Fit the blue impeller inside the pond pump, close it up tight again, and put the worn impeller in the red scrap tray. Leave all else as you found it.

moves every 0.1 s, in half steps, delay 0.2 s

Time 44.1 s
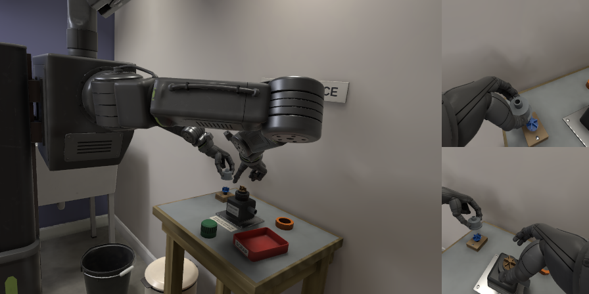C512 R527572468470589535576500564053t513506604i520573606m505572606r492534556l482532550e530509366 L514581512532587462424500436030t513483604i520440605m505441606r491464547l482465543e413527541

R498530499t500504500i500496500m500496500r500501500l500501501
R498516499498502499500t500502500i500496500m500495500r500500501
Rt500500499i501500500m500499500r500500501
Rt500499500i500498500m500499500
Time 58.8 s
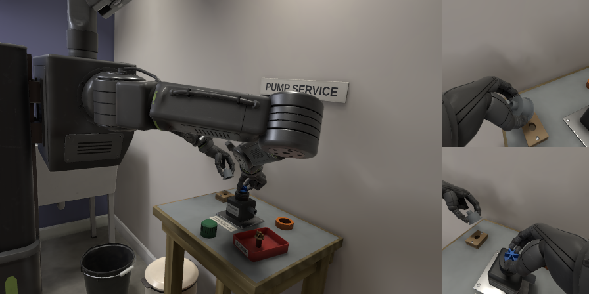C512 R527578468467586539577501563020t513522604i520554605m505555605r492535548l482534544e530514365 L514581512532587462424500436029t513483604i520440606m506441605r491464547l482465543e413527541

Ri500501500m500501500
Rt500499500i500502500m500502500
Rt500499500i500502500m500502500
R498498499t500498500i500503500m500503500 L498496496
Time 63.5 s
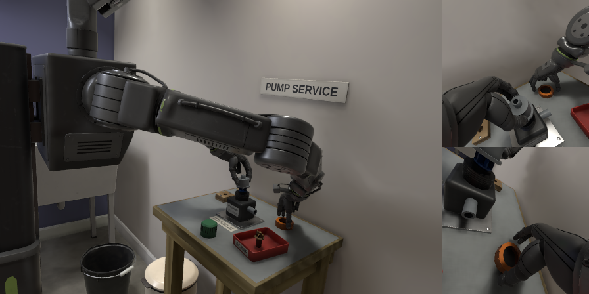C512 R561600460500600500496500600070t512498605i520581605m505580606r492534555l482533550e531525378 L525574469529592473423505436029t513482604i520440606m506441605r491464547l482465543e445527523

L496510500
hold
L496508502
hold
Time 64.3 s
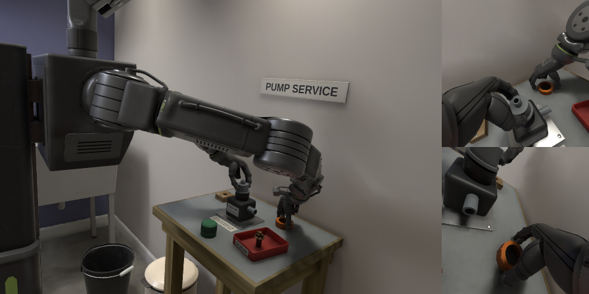C512 R561601460500600500496500600070t512498605i520581605m505580606r492534555l482533550e531525378 L525577469529592472423505436029t513482604i520439606m506441605r491464547l482465543e444528522

L498488499503500507500
L498492499503500507500t504479494i498512497m499510497
hold
hold
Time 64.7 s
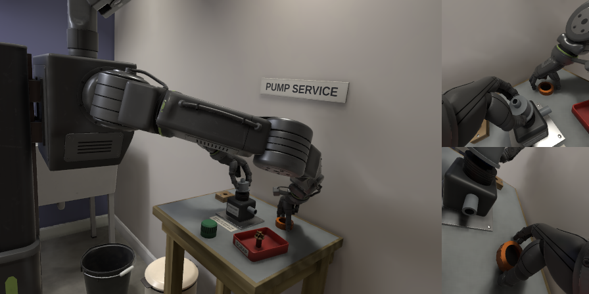C512 R561601460500600500496500600070t512498605i520581605m505580606r492534555l482533550e531525378 L525576469526593473423504436029t512482604i520439606m506441605r491464547l482465543e445527522

hold
hold
hold
L496498500504500505500
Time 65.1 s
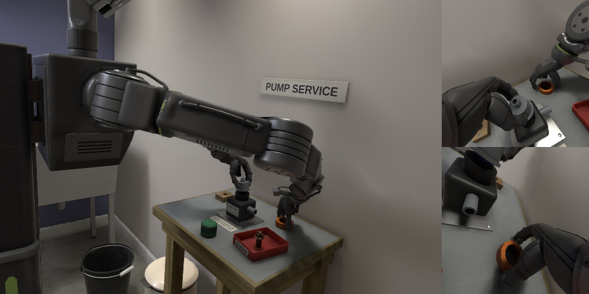C512 R561601460500600500496500600070t512498605i520581605m505580606r492534555l482533550e531525378 L525576469525593474423503436029t514482604i519439606m505441605r491464547l482465543e446526522

L498498499509500508500
L499498497513500513500e525466482
Re501496506 L499498497517500515500e532450475
L499496497517500515500e532444475
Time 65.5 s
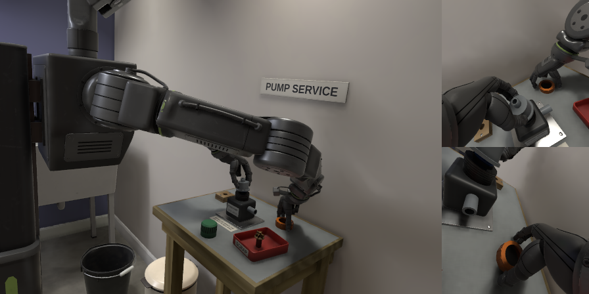C512 R561601460500600500496500600070t512498605i520581605m505580606r492534555l482533550e531525378 L525576469522595478423503436029t514482604i519439606m505441605r491464547l482465543e448525520

L498496499514500511500
L498496499509500508500
hold
Lt501479494m500508498
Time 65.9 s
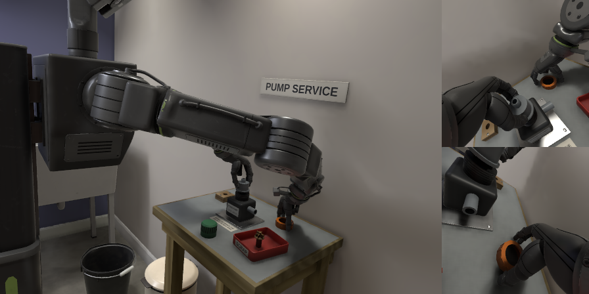C512 R561601460500600500496500600070t512498605i520581605m505580606r492534555l482533550e531525378 L526575469515598486423502436029t514482604i519439606m505441605r491464547l482465543e452517517

hold
hold
L497502501e506488494
L499508502503500499500e507486493
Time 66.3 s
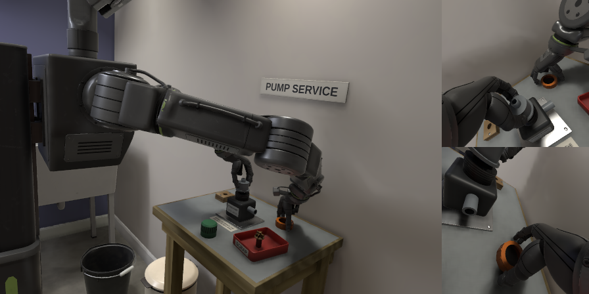C512 R561601460500600500496500600070t512498605i520581605m505580606r492534555l482533550e531525379 L526575469514598486423502436029t513482604i519439606m505441606r491464547l482465543e452517516

L499510502e507484493
L499510502e507486493
L497508501
hold
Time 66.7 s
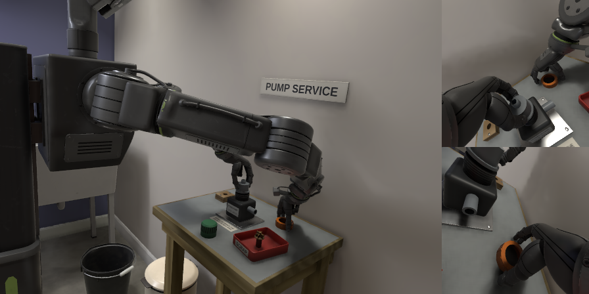C512 R561601460500600500496500600070t512498605i520581605m505580606r492534555l482533550e531525378 L526577469514598487423503436029t513482604i519439606m505441606r491464547l482465543e453514515

hold
hold
Rt500505500i500495500m500496500 Lt500489498i500506499m500505499
R497498501500498500500 Lt499500500i500501500m500501500
Rt500504500i500495500m500496500 L497500501498498499500t500501500i500499500m500499500
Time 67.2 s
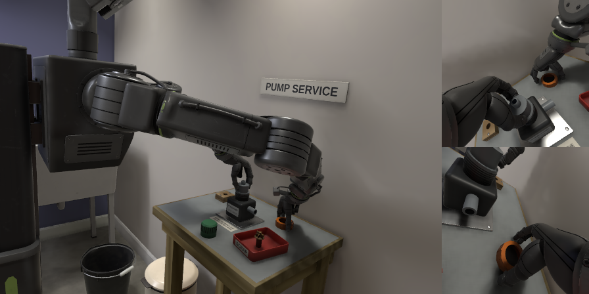C512 R561601460500600500496500600068t512499605i520580605m505580606r492534555l482533550e531525378 L526577469514598488423503436029t513482604i520439606m505441606r491464547l482465543e453514515

Rt500504500i500495500m500496500 Lt500501500i499498500m500498500
Rt500504500i500495500m500495500 Lt500501500i499498500m500497500
Rt500504500i500495500m500495500 L497500501500500500500t500502500i500497500m500497500
Rt500504500i500495500m500495500 Lt500508500i500493500m500492500r500500502l500500502
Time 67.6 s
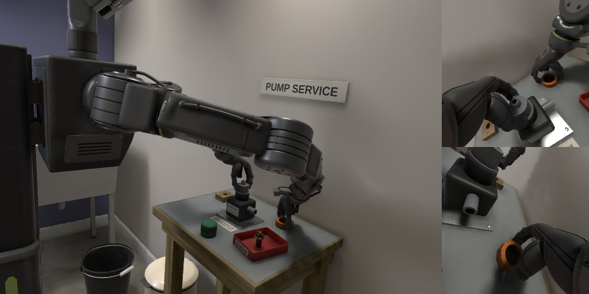C512 R561601460500600500495500600056t512505605i520572605m505574606r492534555l482533550e531525378 L526578469514598487423503436034t513484604i519437606m505438606r491464547l482465543e453514515

Rt500504500i500495500m500495500 L498496499t500512500i500489499m500487499r500501503l500501503
Rt500499500i500495500m500495500 L498482499t500511500i500490499m500488499r500502506l500502505
R497494501t500504500i500498500m500498499 L497462498500502500500
R497480501t501515499i499495499m500495498r500500498l500500499 L487440490498504499500r500500503l500500502e495444504
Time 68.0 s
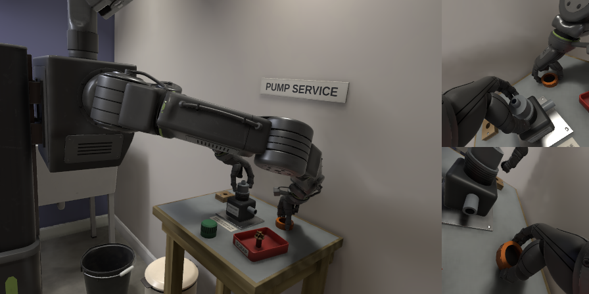C512 R561601460500600500495500600050t512506605i520568605m505569606r492534555l482533550e531525378 L526577469514598487423503436056t513495605i519426605m505426605r492466550l482466546e453514515

R496458500t502526497i499491499m500492498l500500498 L475428475495506497500r500500502l501500501e496434502
R491436499500488500500t502526496i499489499m500489498r500500497l501500498 L453440450490510494500r500500502l501500501e490444508
R486420501500476500500t501526495i499487498m500487497l501501498 L434462424484514492500e493476507
R479420504500462500500r500500498l501501498 L422490410480518490500r500500501l500500501e493508512
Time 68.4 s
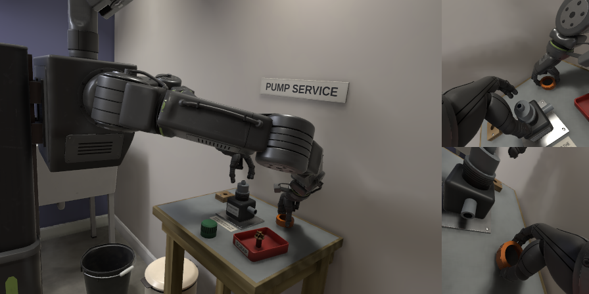C512 R561595460500600500494500600047t513509605i520568605m505569605r492534553l482533548e532522377 L523567465515598484421502438061t513498604i519424605m505423605r492466554l482467549e453505516

R478420505500456500500r500500498l500500498 L421512407477520488500l500500501e496530507
R475426506500452500500r500500498l500500498e503484514 L426544415475522487500e494556506
R475426506500450500500 L434570424475522487500e494580510
R475426506500450500500r500500498l500500498 L445586440477520488500e487600511
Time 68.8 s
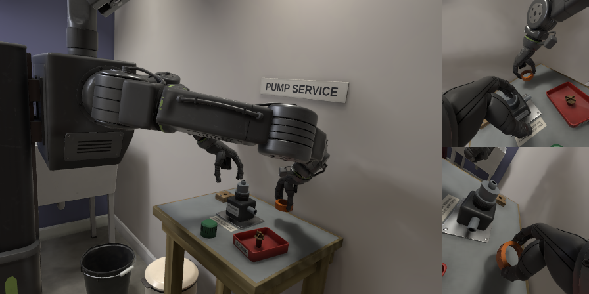C512 R558583461500600500472500596047t512509605i520568605m506569605r492534551l482534546e532518377 L511568450519594471415501447062t513498604i519424605m505423605r492466555l482467550e452508517

R474430505500450500500 L454592453480518490500
R471434506499450502500 L467578466484514492500
R467442508499450502500t502525495r499501499l500501499 L475560475487510494500
R464448509500450500500 L485536486
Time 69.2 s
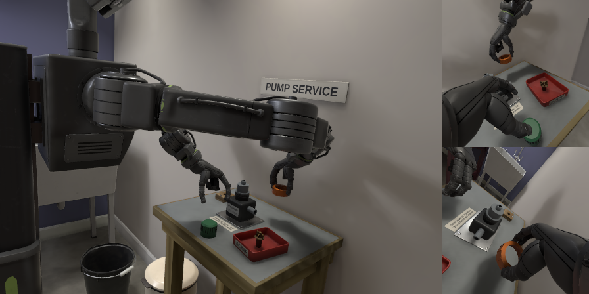C512 R554571462500600500446500584047t512509604i520568605m506569605r492534549l482534544e533515380 L503582441521589459410500456062t513498604i519424605m505423605r492466555l482467550e450524518

R460456508500450500500
R455464508500450500500r500501499e500482538 Le498506499
R450474509500450500500e498472541 Le499500502
R445484513500450500500e497466540
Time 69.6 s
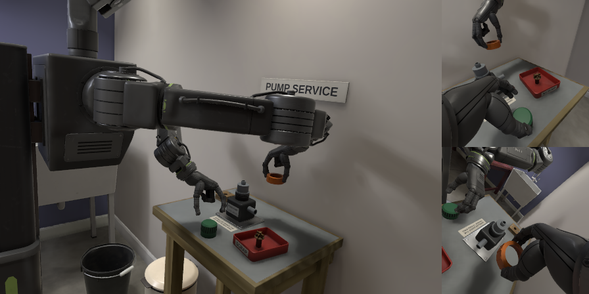C512 R548564463500600500424500565047t512509604i520568605m506569605r491535548l482535543e533512385 L502587439521587455409500458062t513498604i519424605m505423605r492466555l482467550e449529518

R439494515500450500500e498474546
R435506514497452501500e495476546
R431512514499452502500e495484546
R432516512500454500500e494486544
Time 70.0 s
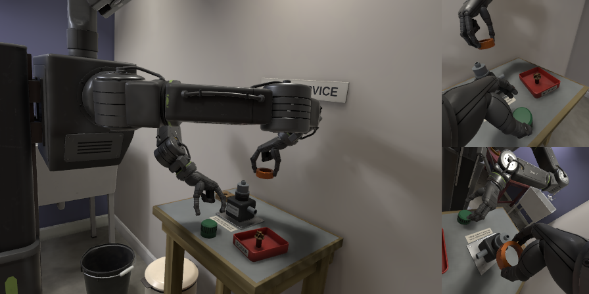C512 R539562465500600500409500541047t512509604i520568605m506569605r492535548l482535543e532507391 L502587439521587455409500458062t513498604i519424605m505423605r492466555l482467550e449528518

R436516512500456500500e493488542
R447514510500464500500e493490538
R460510508500474500500
R475506506500484500500t503525496r500501499l500501500
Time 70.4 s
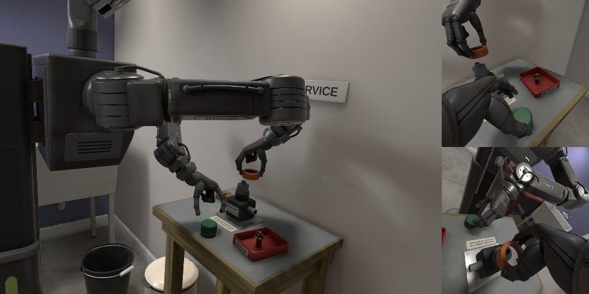C512 R529565467500600500401500517047t512509604i520568605m506569605r492535548l482535543e532505398 L502587439521587455409500458062t513498604i519424605m505423605r492466555l482467550e449529518

R487502502
hold
hold
hold
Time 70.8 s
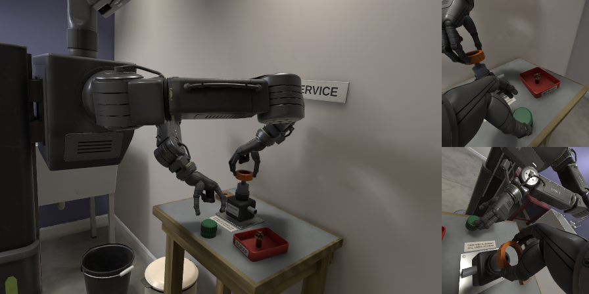C512 R526566468500600500400500510047t513508605i520567605m506568605r492536547l482535543e531505399 L502587439521587455409500458062t513498604i519424605m505423605r492466555l482467550e449529518

hold
R497508501496500500500
R497518501494500499500
R497530501
R497538501 L497498501500502500500
R497544501498500499500e498522515
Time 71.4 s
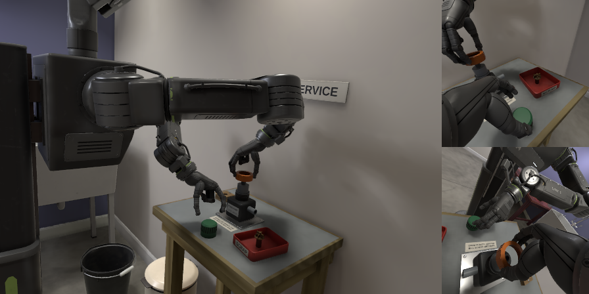C512 R526568468500600498400500510047t513508605i520567605m506568605r492536547l482535543e531506401 L502587439521587455409500458062t513498604i519424605m505423605r492466555l482467550e449529518

R497546501e496518514
R498544499
R497540498
R497526498
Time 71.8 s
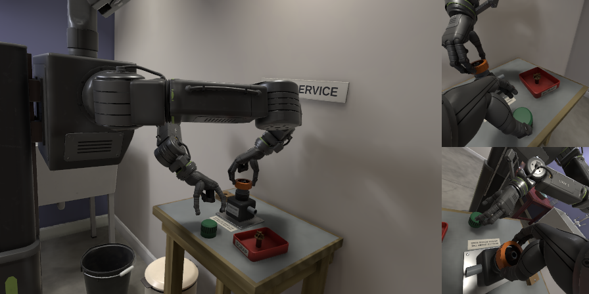C512 R526575468500600497400501510047t513508605i520567605m506568605r492536547l482535543e531509403 L502587439521587455409500459062t513498604i519424605m505423605r492466555l482467550e448528518

hold
hold
L498500499
hold
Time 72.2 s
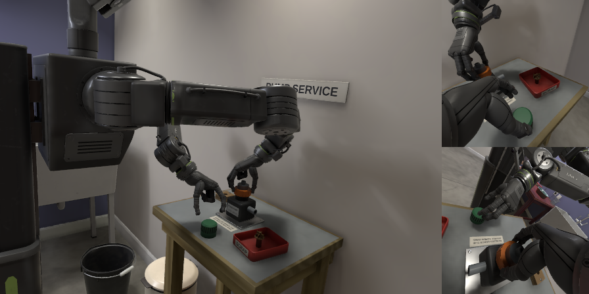C512 R526579468500600497400501510047t513508605i520567605m505568605r492536547l482535543e531511403 L502587439521587455409500459062t513498604i519424605m505423605r492466555l482467550e448528518

hold
R498500499500516500500t502537490i498481497m499482496
R498502499500536500500t504545484i498477495m499478494
R500502500500574500500t504547482i497475493m499476492e511490444 Le500500500
R500502500501608498500t505547482
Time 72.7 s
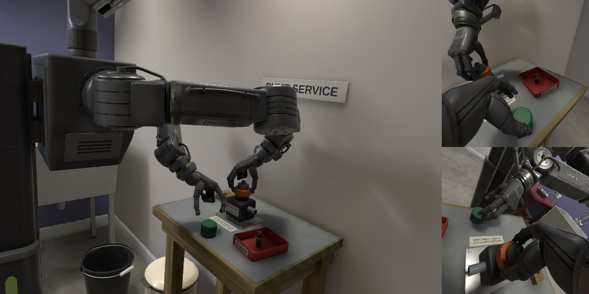C512 R526579468500600497401501514046t512509604i521567605m505568605r492536547l482535543e531511401 L502587439521587455409500459062t513498604i519424605m505423605r492466555l482467550e448528518

R500502500501632498500e509464405
R500502500500640500500
R500502500502638501500
R499502502502634501500
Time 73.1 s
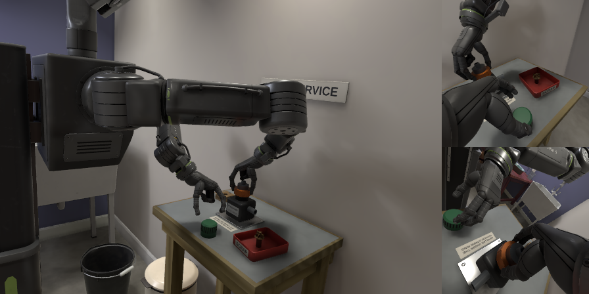C512 R526580468500600496425502566046t512509605i520567605m505568605r492536547l482535543e533506388 L502587439521587455409500459062t513498604i519424605m505423605r492466555l482467550e448528518

R500502500504612500500e474382531
R499500497503584502500e474408538
R498500496502560504500e488462512
R498502496501548503500
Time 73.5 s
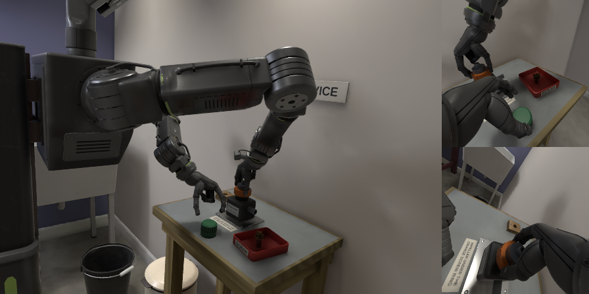C512 R526580468499600498487502599046t514509605i520567605m505568605r492536547l482535543e530489389 L502587439521587455409500459062t513498604i519424605m505423605r492466555l482467550e448528518

R498502496500546500500
R499500497501548498500e517570457
R499502497501560498500
R499502497500588500500
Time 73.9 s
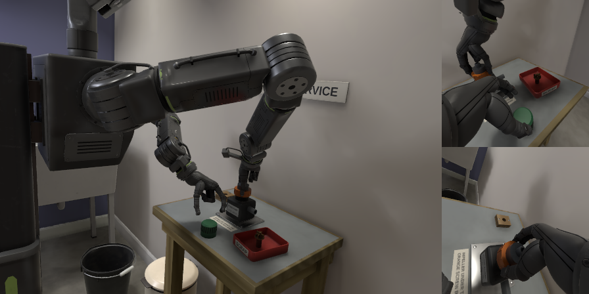C512 R526580468497600499515502599046t512509605i520567605m504568605r492536547l482535543e531493384 L502587439521587455409500459062t513498604i519424605m505423605r492466555l482467550e449528518

R499502497500616500500
R499502497501636498500e505544561
R499502497501644498500e497512597
R498502496501646498500e481472634
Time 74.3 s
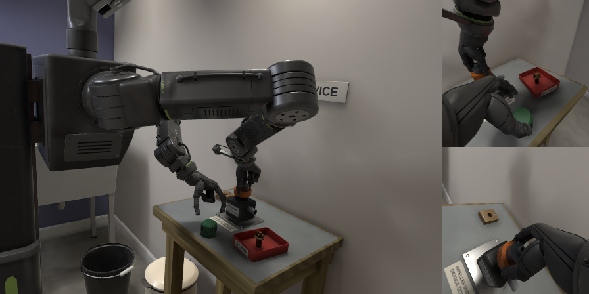C512 R526580468496600500560502580046t512510604i520567605m504568605r492536547l482535543e532504385 L502587439521587455409500459062t513498604i519424605m505423605r492466555l482467550e449528518

R497502498499646497500e464440651
R497502498499646497500e445430659
R497500498498630496500e440438637
R497500498498588496500
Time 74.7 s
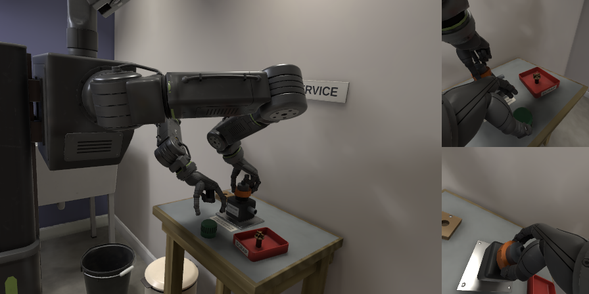C512 R526580468497600503599502511046t513510604i520567605m505568605r492536547l482535543e528497407 L502587439521587455409500459062t513498604i519424605m505423605r492466555l482467550e449528518

hold
hold
R495500497500506500500t504546482i498474494m500475493
hold
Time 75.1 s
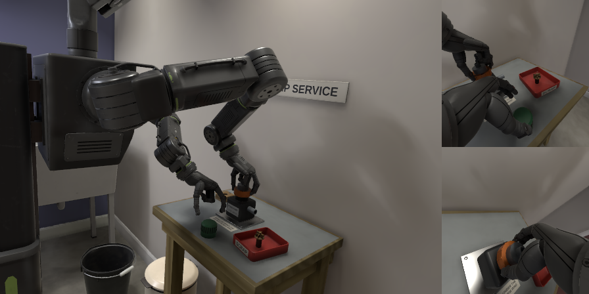C512 R527580468501600503593501464046t512510604i520567605m504568605r492536547l482535543e523492418 L502587439521587455409500459062t513498604i519424605m505423605r492466555l482467550e449528518

hold
R497500498500496500500t503540487i497478495m500478494e494492506
R497500498499492502500t500518498i499490499m500490499e491484506
R497500498499488502500t500499500i500501500m499500500e490478505
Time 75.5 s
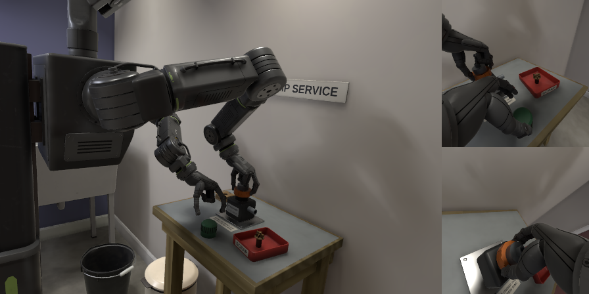C512 R527580468501600503593500463046t512510604i521567605m505569605r492536547l482535543e523492418 L502587439521587455409500459062t513498604i519424605m505423605r492466555l482467550e448528518

R497500498500488500500m500501500
R496500500500488500500t500499500i500501500m500502500
R496500500500482500500t499499500i500501500m500502500
R498498499500446500500t499496499i500503500m500504500
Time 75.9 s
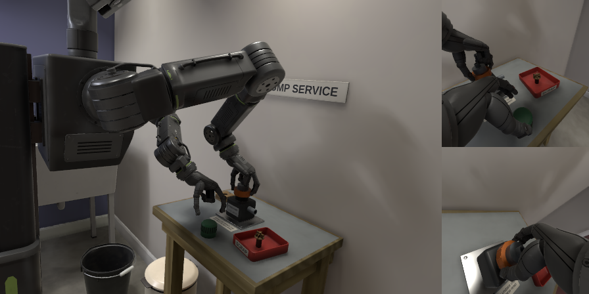C512 R526580468500600503595501468050t513507605i521570605m505571606r492536547l482535543e521489419 L502587439521587455409500459062t513498604i519424605m505423605r492466555l482467550e449528518

R498498499499406502500t500492499i500510500m500509499r500500501l500500502
R497498498499374502500t500494500i499509500r500498505l501498504e543514400
R495498497500360500500i499504500m500503500r500499504l501498505e557548361
R495498497501356498500t500501500i499498500m500498500r500499506l500499503e556576340
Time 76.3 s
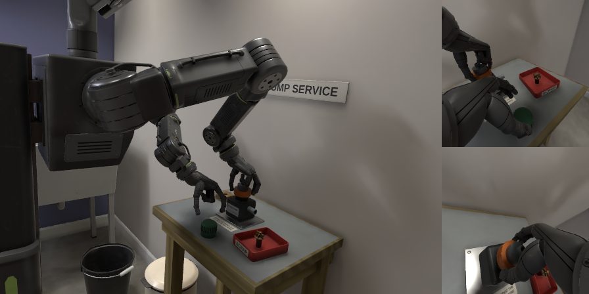C512 R526580468499600502600501502063t513502604i521577606m505578605r492536548l482535544e524487411 L502587439521587455409500459062t513498604i519424605m505423605r492466555l482467550e449528518

R499498497502354497500t500502500i500497500r500499504l500500502e541584342
R500498496502354497500e523576364
R499496497502356497500r500500502l500500501e508542406
R501496498504374498500r500500501
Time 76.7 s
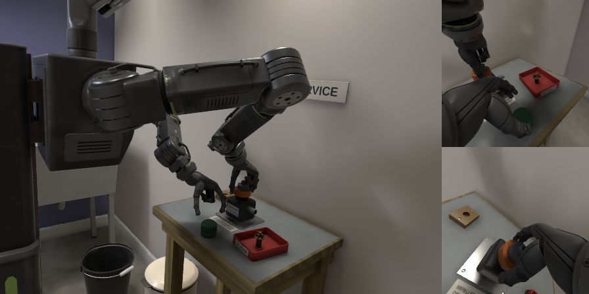C512 R526580468497600499567503574063t513501604i520577605m505577605r492534554l482534548e532499386 L502587439521587455409500459062t513498604i519424605m505423605r492466555l482467550e448528518

R502494504506394499500e496476491
R504494505506412499500l500500501
R504494505506414499500
R502496504504406500500l501499501
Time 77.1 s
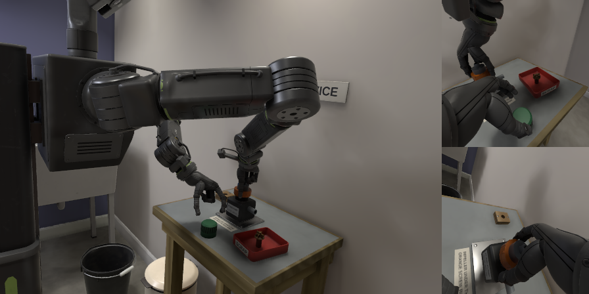C512 R526580467499600497503503600063t513502604i520577605m505577605r492534555l482534549e532498381 L502587439521587455409500459062t513498604i519424605m505423605r492466555l482467550e448528518

R497496501503392502500
R496496500503376502500e504578543
R494496501502364504500
R493496503502358504500e495542605
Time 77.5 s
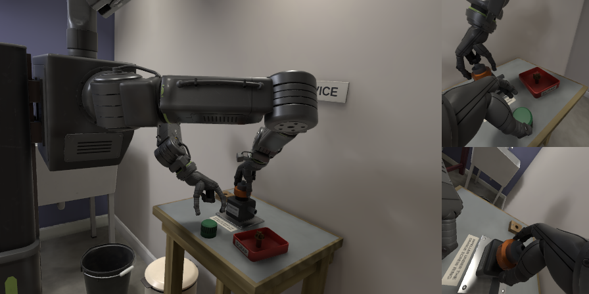C512 R527580468501600498451502587063t513502604i520577605m505577605r492534555l482533550e533510382 L502587439521587455409500459062t513498604i519424605m505423605r492466555l482467550e449528518

R492498502502360504500e488518619
R494496501503396502500
R496496500502440501500
hold
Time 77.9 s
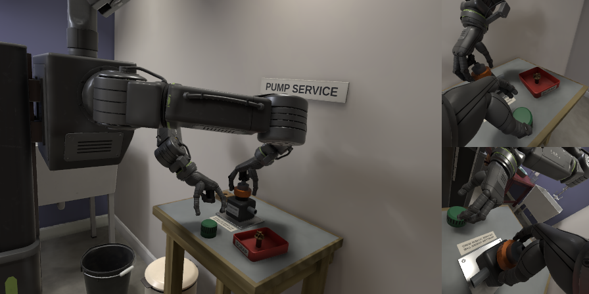C512 R526580468500600500404500528063t513502604i520577605m505577605r492534555l482533550e532515398 L502587439521587455409500459062t513498604i519424605m505423605r492466555l482467550e448528518

R498498499498492499500
hold
hold
hold
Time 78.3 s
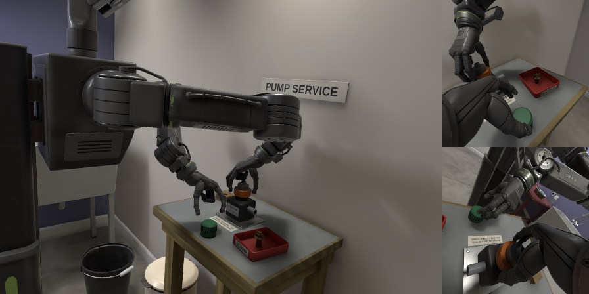C512 R526580468499600500401499511063t513502604i520577605m505577605r492534555l482533550e531514401 L502587439521587455409500459062t513498604i519424605m505423605r492466555l482467550e449528518

R497500498501504498500t500506500i500495500m500495500
R497500498501508498500
R497500498500510500500t500506500i500495500m500495500
R497498501500512500500t500506500i500495500m501495500
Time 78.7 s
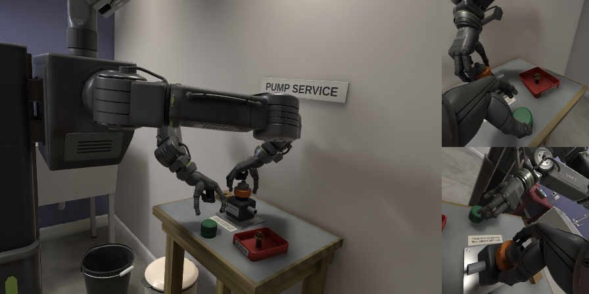C512 R526580468500600500401500512057t513505604i520574605m505575605r492534555l482533550e531514400 L502587439521587455409500459062t513498604i519424605m505423605r492466555l482467550e448528518

R497498501500514500500t500501500i500495500m501495500e501494494
R497498501500524500500i500499500m500495500
R498498499500558500500t501510500i499496500
R498500499500596500500t503529496i499488499m499489498r500500498l500500498e511480425
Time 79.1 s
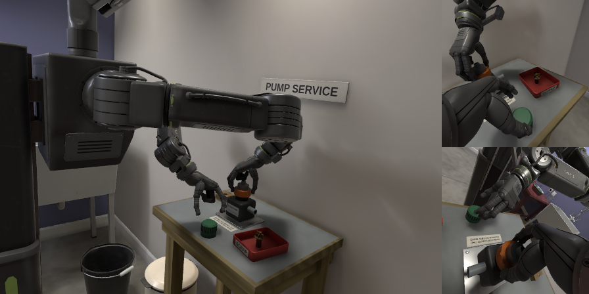C512 R526580468500600500402500519050t512506604i520570605m506570605r492534555l482533550e532514398 L502587439521587455409500459062t513498604i519424605m505423605r492466555l482467550e449528518

R499500497501626498500t505543487i498480496m499481494
R497498498501636498500t506546483i498477495m499479493r500500497
R496498500503628499500t506545482i498475494m500476492l501500498e497434444
R494498501503612502500t506544483i498474494r500500498
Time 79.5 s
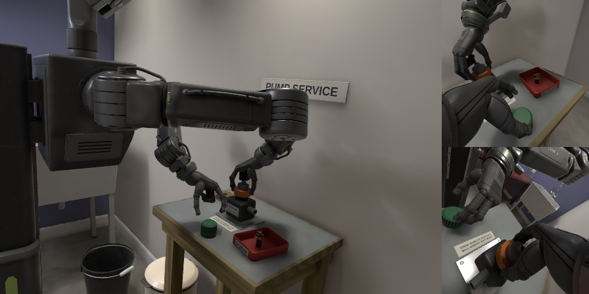C512 R527580468501600499425502566046t511510604i520569605m505569605r492534554l482533548e533509385 L502587439521587455409500459062t513498604i519424605m505423605r492466555l482467550e448528518

R494500501503598502500i497474494r500500498l501500498
R496498500502580501500t507545482r500500498l500500498e473378556
R495498497502562501500e478416543
R492498498502550501500i497476494r500500498l500500498e495480504
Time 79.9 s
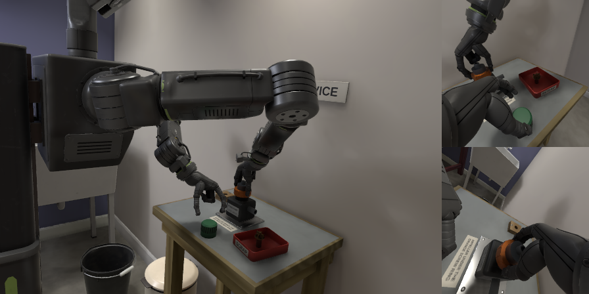C512 R527580468501600499479501598046t511510605i521568605m506568605r492533551l483533546e531493386 L502587439521587455409500459062t513498604i519424605m505423605r492466555l482467550e448528518

R494498499502546501500e511536471
R496498500502546501500e516562458
R496498500501546498500t510545482r500501499l500501499e515572464
R496498500499554497500
